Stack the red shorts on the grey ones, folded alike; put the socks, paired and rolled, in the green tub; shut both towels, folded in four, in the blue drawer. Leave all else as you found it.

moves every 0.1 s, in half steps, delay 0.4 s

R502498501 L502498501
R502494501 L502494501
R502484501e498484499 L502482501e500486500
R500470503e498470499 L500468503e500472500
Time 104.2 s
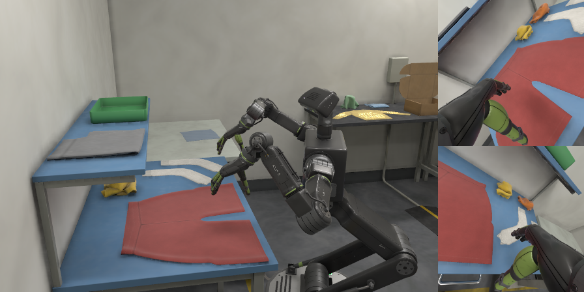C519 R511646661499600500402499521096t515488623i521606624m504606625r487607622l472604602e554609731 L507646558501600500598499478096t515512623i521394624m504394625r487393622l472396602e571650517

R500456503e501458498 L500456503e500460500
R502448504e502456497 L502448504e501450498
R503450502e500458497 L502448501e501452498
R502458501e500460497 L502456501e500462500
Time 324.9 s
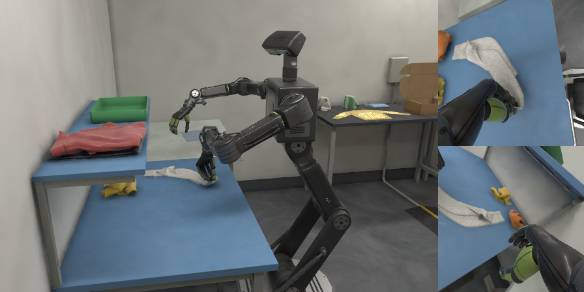C519 R442648759493600494428491431057t515511624i521582625m504583625r487584622l472586609e536592793 L490677659533587464558451435000t514458625i523447627m504453624r487453621l472451610e505616586

L486502517476500478500
L482508519476500478500
L478512524477502481500
L476516530480502483500
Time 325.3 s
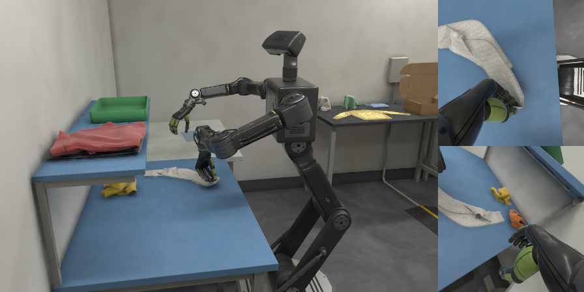C519 R442648759493600494428491431057t515511624i521582625m504583625r487584622l472586609e536592793 L490677658546572448548431446000t514458625i523447627m504453624r487453621l472451610e502614597

L482512524487500488500
L493504510494500495500
hold
hold
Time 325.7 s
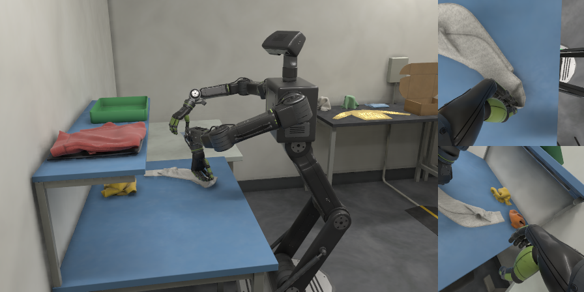C519 R442648759493600494428491431057t515511624i521582625m504583625r487584622l472586609e536592793 L487677661556555438537417459000t514458625i523447627m504453624r487453621l472451610e501614617

hold
hold
R500510480495496504500m500499500
R498520459490492510500r500499500l500499500
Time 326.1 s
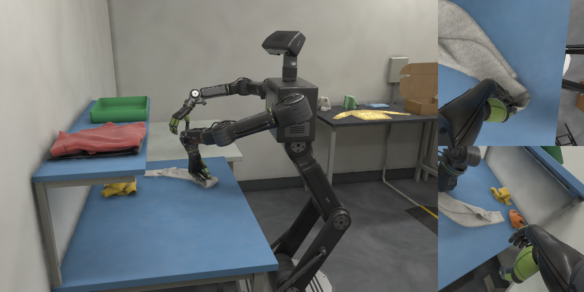C519 R442648759493600494428491431057t515511624i521582625m504583625r487584622l472586609e536592793 L484679665559545433529411466000t515458624i523446627m504453624r487453621l472451610e503614629

R497522449489492512500
R499520450489492512500t500502500i500499500
R501520451487492511500t500501500
R503522451487494511500t500502500e492514494
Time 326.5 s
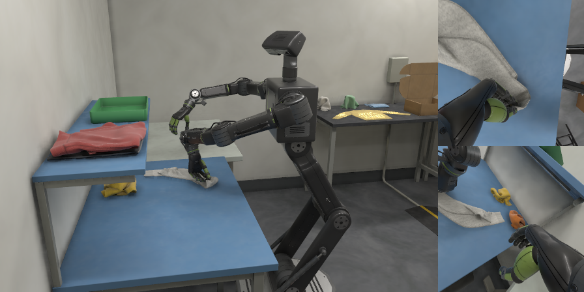C519 R442648759493600494428491431057t515511624i521582625m504583625r487584622l472586609e535593792 L484679665559545433530411466000t515458624i523446627m504453624r487453621l472451610e503614629

R506522450487494511500t500500501m500499500
R508520451487494511500t500502500m500500501r500499500l500499500
R509520450487492511500t499500500m500499500
R509520447487492511500t500501500i500499500
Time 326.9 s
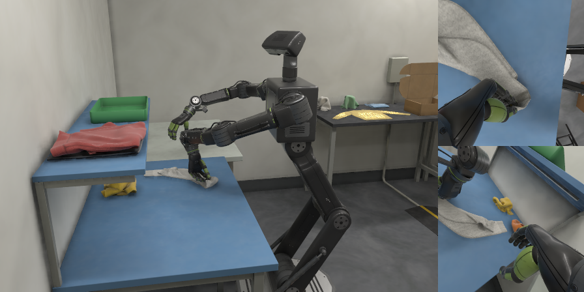C519 R441654747485597483435477428055t515512624i521582625m504582625r487583622l472585609e535597792 L484679665559545433530411466000t515458624i523446627m504453624r487453621l472451610e503614629

R510520445487494511500t500499500m500499500
R510520448487494511500
R509520450489494509500
R508522451489494509500t500501500r500499500l500499500
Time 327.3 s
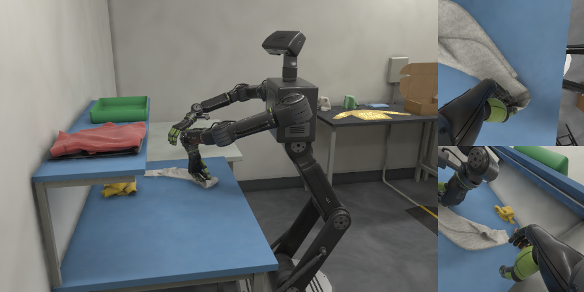C519 R442659736478594473441465427053t515513624i521582625m504582625r488582622l472584609e534601790 L484679665559545433530411466000t515458624i523446627m504453624r487453621l472451610e503614629

R508522451487494511500t500501500m500499500
R507524453487494511500e505566472
R503524455486494509500e506572465
R498528459485492511500e503572458
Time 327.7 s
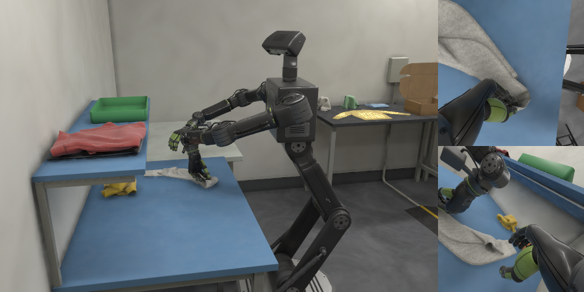C519 R443664724473589463447454429053t515512624i521581625m504581625r488582622l472584609e534608788 L484679665559545433530411466000t514457624i523446627m504453624r487453621l472451610e503614629

R486528461483492513500e497578443
R480528463485494511500e494576434
R488518476491498506500
R497504490496500502500
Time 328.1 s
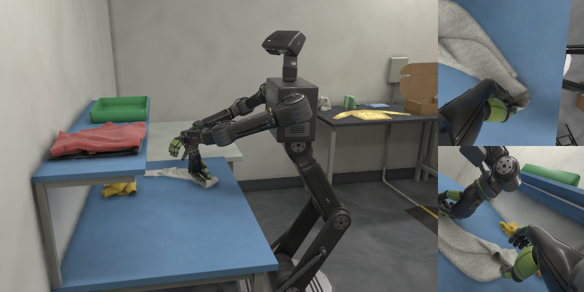C519 R444669714469583453454444432052t515513624i521581625m504580625r488581622l472583609e534621783 L484679665559545433530411466000t514457624i523446627m504453624r487453621l472451610e503614629

hold
hold
hold
hold
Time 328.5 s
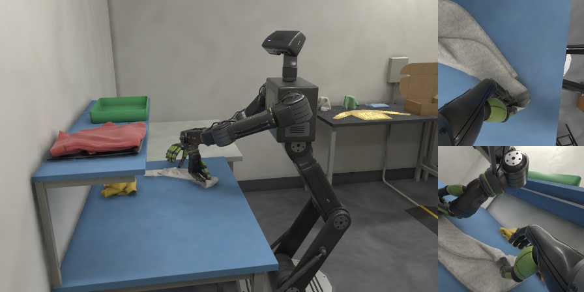C519 R440675707465575443461434436052t515513624i521581625m504580625r488581622l472583609e534635771 L484679665559545433530411466000t514457624i523446627m504453624r487453621l472451610e503614629

hold
hold
hold
hold
R504498498
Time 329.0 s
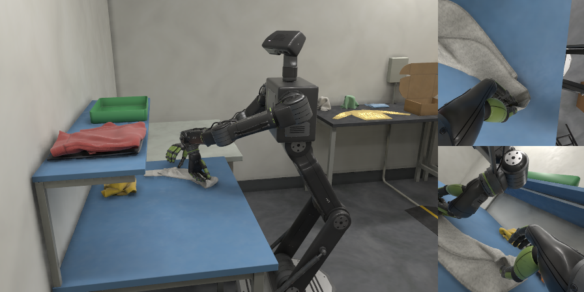C519 R440675707465574443461433437052t515513624i521581625m504580625r488581622l472583609e534635771 L484679665559545433530411466000t514457624i523446627m504453624r487453621l472451610e503614629

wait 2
R497500493
R492506487
R490508483
R492506484i500499500
R493502483
R491498481t500501500r500499500
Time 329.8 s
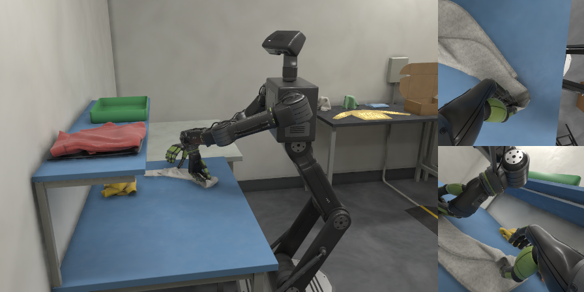C519 R440675706465574443461433437052t515513624i521581625m504580625r488581622l472583609e533636771 L484679665559545433530411466000t514457624i523446627m504453624r487453621l472451610e503614629

R491498481
R491498481
R491498481m500499500
R492496480t500501500r500496500l500496500
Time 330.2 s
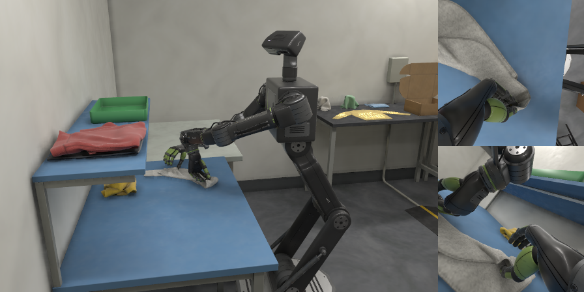C519 R437677702465574443461433437052t515513624i521580625m504580625r488581622l472583609e531637768 L484679665559545433530411466000t514457624i523446627m504453624r487453621l472451610e503614629

R492496480i500499500r500499500l500499500
R491498481
Rr500502500
R501496496
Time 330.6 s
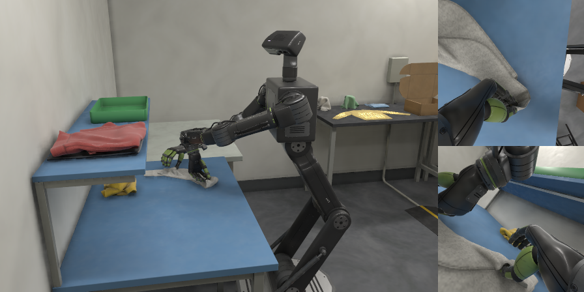C519 R435677699465574443461433437051t515514624i521580625m504580625r488580622l472583609e528638765 L484679665559545433530411466000t514457624i523446627m504453624r487453621l472451610e503614629

hold
hold
hold
hold
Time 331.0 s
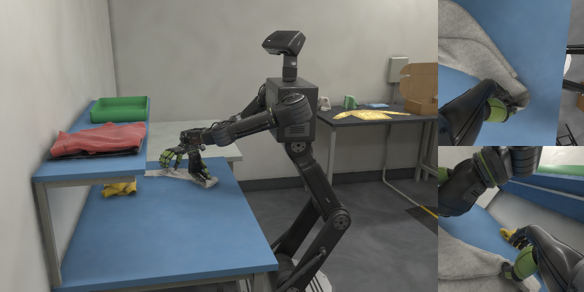C519 R433677696465574443461433437050t515515624i521579625m504580625r488580622l472581609e526638762 L484679665559545433530411466000t514457624i523446627m504453624r487453621l472451610e503614629

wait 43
Rt500502500i500498500m500497500r500497500l500498500
Rt500504500m500499500r500494500l500495500
R502498497t500501500i500499500m500499500r500498500l500499500
Rt500505500i500498500m500498500r500495500l501495500
Rt499500500i500499500m500499500r500500499l501501500
Rt500504500i500498500m500499500r500497500l500496500
R501498498t499500500i500499500m500499500r499500500l500499500
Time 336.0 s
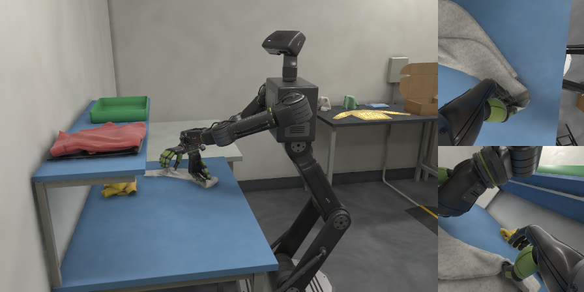C519 R433677696465574443461433437046t515517624i521578625m504578625r488576622l472578609e526638762 L484679665559545433530411466000t514457624i523446627m504453624r487453621l472451610e503614629

Rt500504500i500498500r500497500l500496500
Rt500501500i500499500r500501500l500501500
Rt501505499i500498500m500499499r500497500l500497500
Rt500501500i500500501m500499500r500499500l500499500
Rt500502500i500499500r500497500l500497500
R502498497t500509499i500495500m500497500
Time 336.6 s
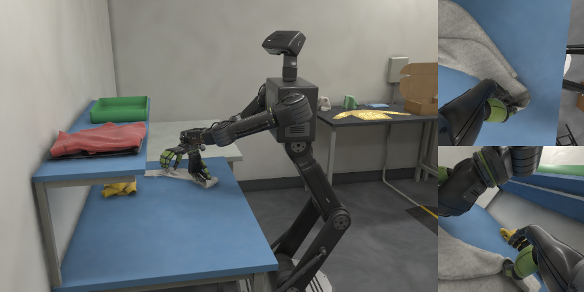C519 R433677695465574443461433437040t515521624i521575625m504576625r487573621l472575609e526638762 L484679665559545433530411466000t514457624i523446627m504453624r487453621l472451610e503614629

Rt500499500i500498500m500499500
Rt500506499i500495500m500498500r500497500l500498500
R503498500t500498501i500498500m500498500r500498500
Ri500497500m500495500
R503500502m500499500r500497500l500497500
R503502502t500506499i500495499m500499500r500496500l500496500
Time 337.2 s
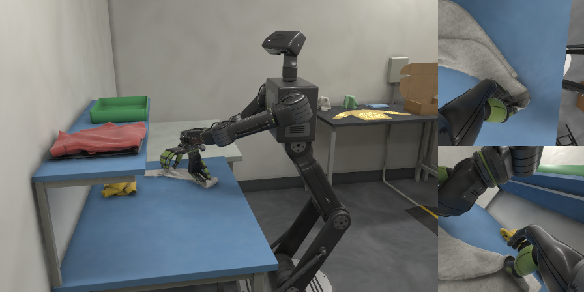C519 R433677695465574443461433437031t515526624i521572625m504573625r487570622l472572609e526638762 L484679665559545433530411466000t514457624i523446627m504452624r487453621l472451610e503614629

R504502501t500505500i500495500m500495500r500495500l500495500
R504500501t500505500i500495500m500495500
R506500502t500503500i500497500m500493500r500496500l500496500
R506502502t500504500i500495500m500495500r500497500l500496500
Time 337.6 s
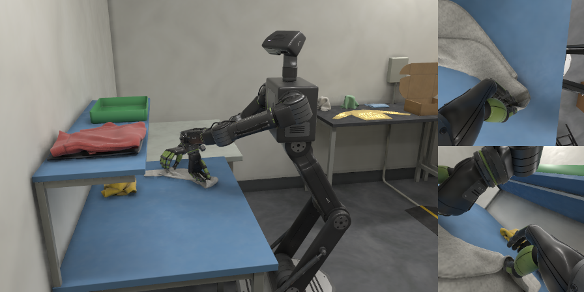C519 R433678696465574443461433437029t515525625i521569625m504570625r487567622l472570609e526638762 L484679665559545433530411466000t514457624i523446627m504452624r487453621l472451610e503614629

R504502501t500504500i500495500m500495500r500495500l500495500
R503500502t500504500m500495500r500496500
R503500502t500504500i500495500m500495500r500495500l501495500
R505502504t500504500i500495500m500495500r500495500l501494500
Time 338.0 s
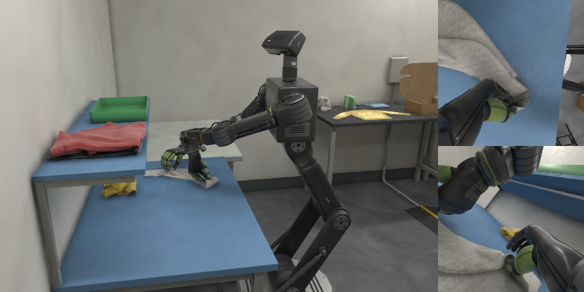C519 R434678696465574443461433437018t515531624i521563625m504565625r487562622l472564609e527639762 L484679665559545433530411466000t514457624i523446627m504452624r487453621l472451610e503614629

Rt500504500i500495500m500495500r500495500
R503498500t500504500i500494500m500495500r500495500l500494500
R503498500t500504500i500494500m500495500r500495500l500495500
Rt500505500i500494499m500495500r500495500l500495500
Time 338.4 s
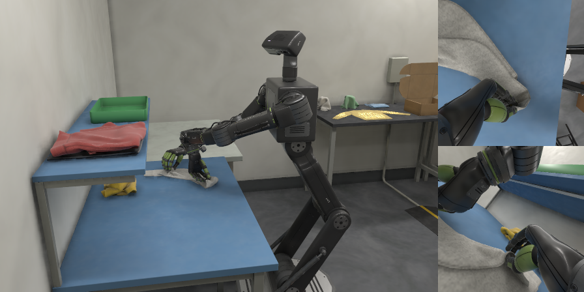C519 R434679697465574443461433437007t515536624i521557626m504558625r487557622l472559609e527639762 L484679665559545433530411466000t514457624i523446627m504452624r487453621l472451610e503614629

Rt500507500i500493498m500495500r500495500l500496500
Rt500506499m500494499
Rt501512496i499492497m500498498
Rt502520492i499488495m500495497
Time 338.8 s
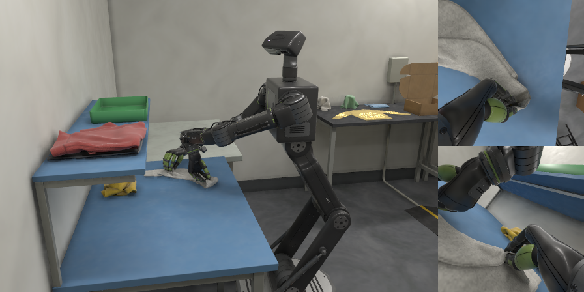C519 R434680698465574443461433437000t515538625i521553626m504553626r487551622l472552610e528639762 L484679665559545433530411466000t514457624i523446627m504452624r487453621l472451610e503614629

Rt503526490i498485494m501494497
Rm501494497
Rt503525490
hold
hold
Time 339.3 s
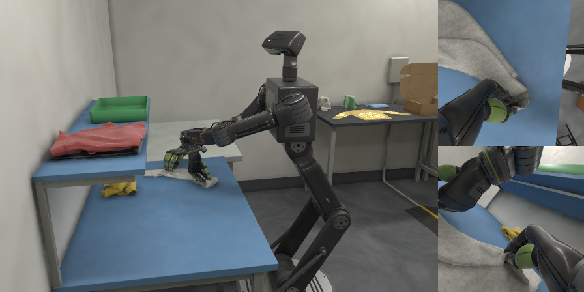C519 R434680698465574443461433437000t515539625i522551626m503550625r487547622l472549610e528639762 L484679665559545433530411466000t514457624i523446627m504452624r487453621l472451610e503614629

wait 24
R500492500507500507500 L502492497505500504500
R499486504515502513500 L504486498510500510500
R498484506517504514500 L501484498512500511500
R497486508516504516500 L503484500512500511500
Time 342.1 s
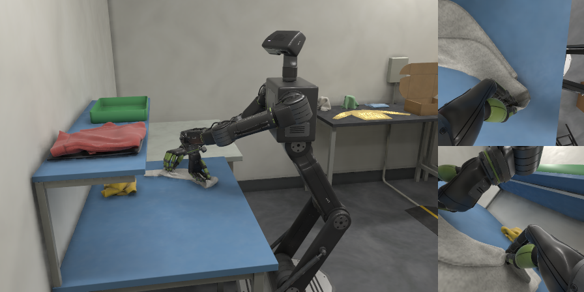C519 R434680698465574443461433437000t513539625i517550625m504550625r487547622l472549610e528639762 L484679665559545433530411466000t514457624i523446627m504452624r487453621l472451610e503614629

R495490511516504516500 L502486501512498511500
R492492514514502515500e497490510 L500488503512498511500
R491494516510502510500 L499488504511500508500
R488494521505502506500 L497488508511500508500
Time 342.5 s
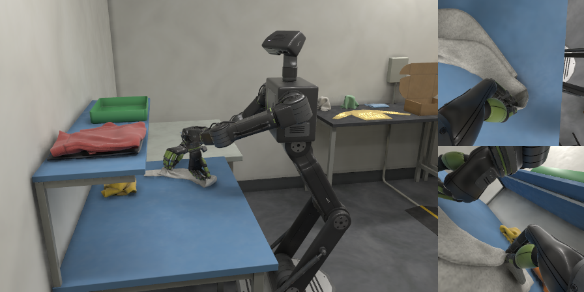C519 R433678699457576451466436431000t513539625i517550625m504550625r487547622l472549610e529638764 L483677665556553437535415460000t514457624i523446627m504452624r487453621l472451610e501613623

R486494527 L495488511510500510500e497488488
R483496530 L492490514512500511500
R482496532 L489492519512500511500
R482496529 L488492521511500508500
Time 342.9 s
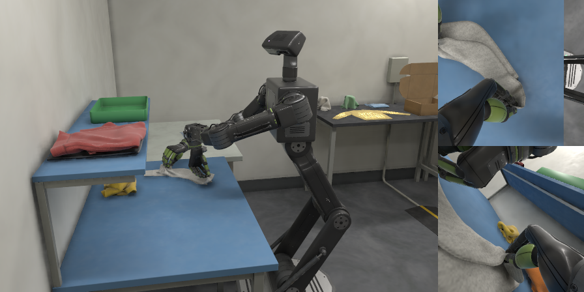C519 R431677703449576459470440426000t513539625i517550625m504550625r487547622l472549610e529636767 L483675667552563442542422453000t514457624i523446627m504452624r487453621l472451610e500612616

R480496525 L488492521511500508500
R478496516 L488494521510500510500
R477498508 L489496519510500510500
R473500503 L489496519510500510500
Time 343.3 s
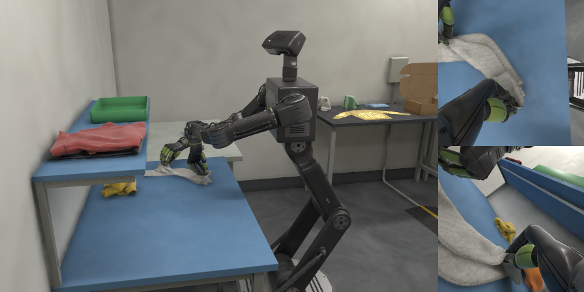C519 R427676710449575459470439426000t513539625i517550625m504550625r487547622l472549610e527636766 L480674671546571448547430447000t514457624i523446627m504452624r487453621l472451610e499610614

R468502499 L487498518509500509500
R469502495 L488500516507500507500
R481500496 L493500510505500504500
hold
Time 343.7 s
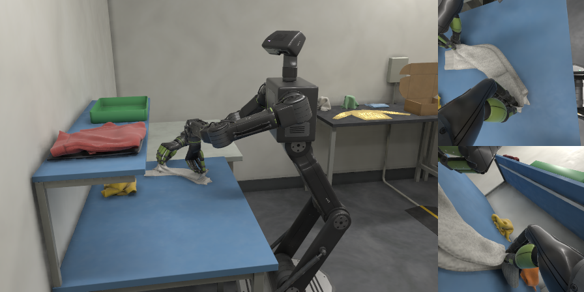C519 R421677714449575459470439426000t513539625i517550625m504550625r487547622l472549610e523635763 L477674676541578453552438441000t514457624i523446627m504452624r487453621l472451610e499610614

hold
hold
hold
hold
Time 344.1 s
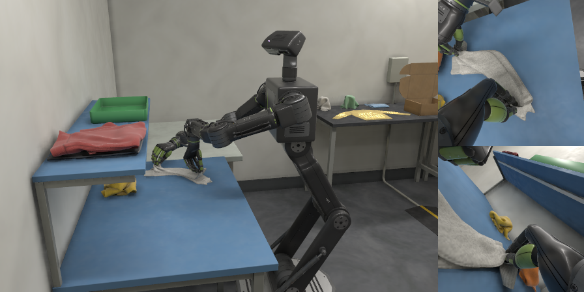C519 R415678713449575459470439426000t513539625i517550625m504550625r487547622l472549610e516634757 L474674679538582457554442439000t514457624i523446627m504452624r487453621l472451610e499610616

R503498492498494496500t506535483i501480491m501491496
R503502485494488491500t508545473i500474486m501488493
R503502482491486489500t508546472i499473486
R502502484491486489500
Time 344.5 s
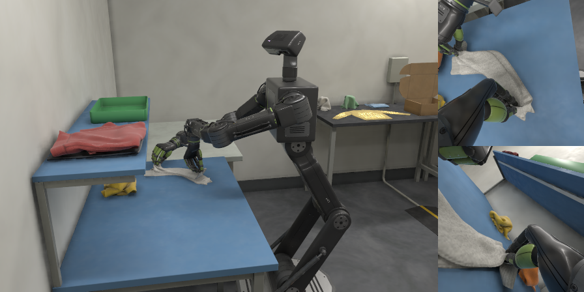C519 R415677713449575459470439426000t513539625i517550625m504550625r487547622l472549610e517634757 L474674679538582457554442439000t514457624i523446627m504452624r487453621l472451610e499610616

R502502487493488490500
R504500488495492494500
R504496491497494498500t506541476i496477488m500489494r500501500l500501500e457458447
R506492492t503525488i498489494m499496496r500505500l499505500e477480474
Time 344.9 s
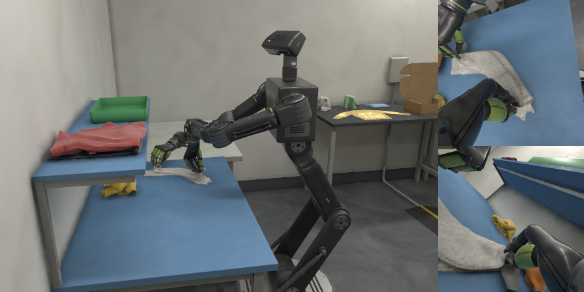C519 R416679711458576451473438427000t515540625i522550625m505550626r487547622l472549610e511632752 L474674679538582457554442439000t514457624i523446627m504452624r487453621l472451610e499610616

R504488495501500498500t501502497i499505499m498506499r500511501l499511500e504502505
R508492496t500493500i499512501m498509500r500509500l501509500e512510514
R506492495t501490500i498512500m499511500r501508499l500509500e505506506
R505492494t501488501i499511500m500509501r500508499l500507500
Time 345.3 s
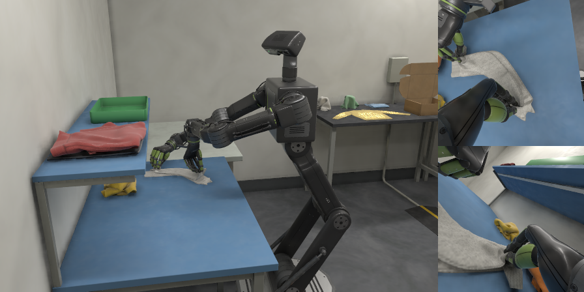C519 R415679708464576446475436427000t515541625i522549625m506550626r487547622l472549609e501625741 L474674679538582457554442439000t514457624i523446627m504452624r487453621l472451610e499611616

R503492492t500491500m500507500r500509500l500507500
R503490492t500495500l501506500
R503490492t500496500i501503500m500504500r500506500l501507500
R505492494t500497500m500503500r500504500
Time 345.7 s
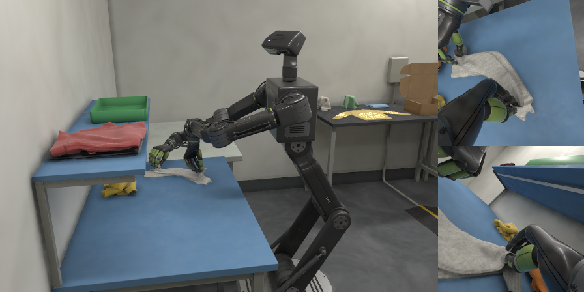C519 R416678707465576446474436427011t515534624i521561626m504561625r488558621l472560609e503626743 L474674679538582457554442439000t514457624i523446627m504452624r487453621l472451610e499610616

R505492494t500495500i500505500m500505500r500506500l500506500
R505492494i500504500
R506492499t500496500i500504500m500504500r500504500l500504500
R511492508
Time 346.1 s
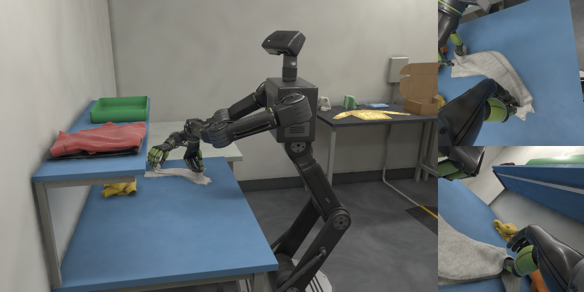C519 R415677706464576446474436427024t515527624i521567625m504567625r487567621l473569610e503626743 L474674679538582457554442439000t514457624i523446627m504452624r487453621l472451610e499610616

R514492518t500497500i500503500m500503500r500503500l500503500
R516492522r500502500
R516490519t500497500i500503500m500503500r500503500l500503500
R514492518
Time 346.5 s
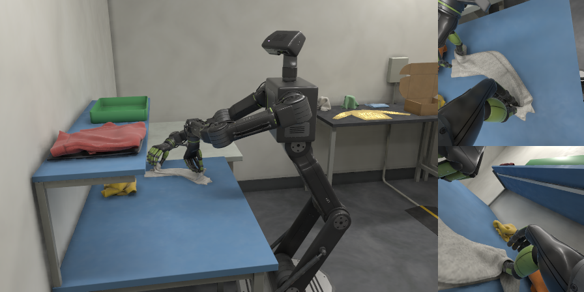C519 R415677706464576446474436427034t515523624i521571625m504571625r487572622l473574610e504627744 L474674679538582457554442439000t514457624i523446627m504452624r487453621l472451610e499610616

R518484526501498498500t500497500i500502500m500502500r500502500l500502500
R528474540506496492500
R535466550507494487500t500498500i500502500m500502500r500502500l500502500e517476554
R537462551508492486500i500501500r500501500e513470551
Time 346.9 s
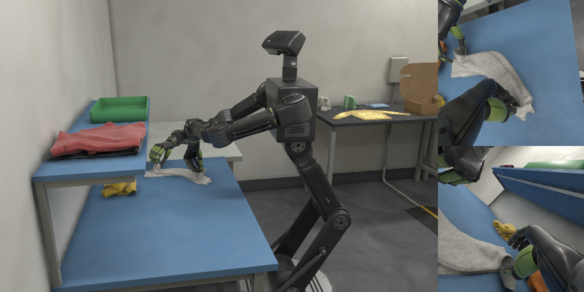C519 R418676711464576446474436427039t515520624i521574625m504574625r487575622l473577610e508628750 L474674679538582457554442439000t514457624i523446627m504452624r487453621l472451610e499610616

R537462551508492486500t500498500i500502500m500502500r500502500l500502500
R538462547508494486500
R539462545511496488500l500501500
R543462543514496491500r500501500
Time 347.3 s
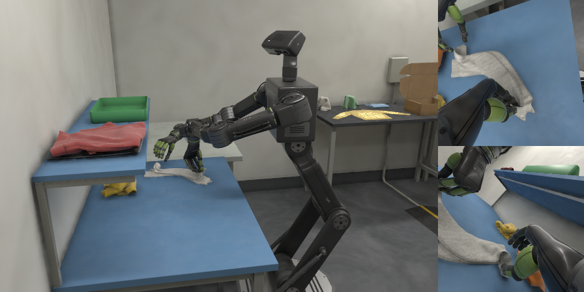C519 R424671721471580448473441424044t515517624i521576625m504576625r487577622l473579610e512626760 L474674679538582457554442439000t514457624i523446627m504452624r487453621l472451610e499610616

R544462542517498493500t501498500i500501500m500501500r500501500l500501500
R544462542517500493500
R545462540517500493500i500502500m500502500r500502500l500502500
R546462538517500493500t500499500r500501500
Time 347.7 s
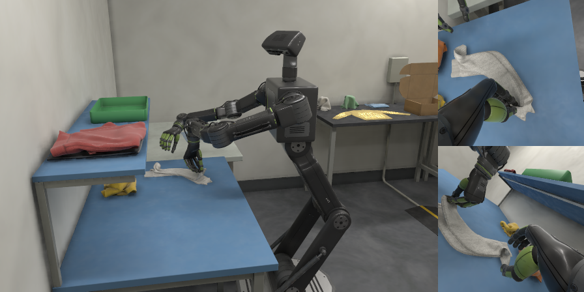C519 R432664732481587454470450419047t514516624i521578625m504578625r487578622l472580610e517621771 L474674679538582457554442439000t514457624i523446627m504452624r487453621l472451610e499611616

R548464540517500493500t500499500r500502500e536456539
R549464538517500493500r500501500
R539468528514500495500
hold
